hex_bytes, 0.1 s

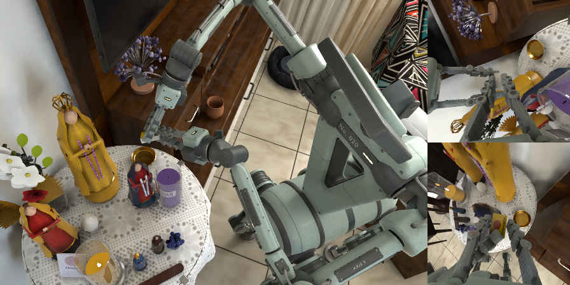R -122 705 532, -40 86 -31, -5 32 95, 41. L -88 712 524, -77 40 50, 28 91 -29, 14. Camera 947, 7 81 58, 100 -8 0

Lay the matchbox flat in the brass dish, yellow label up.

7FC7FE801800800800BAA800800800800800800E61
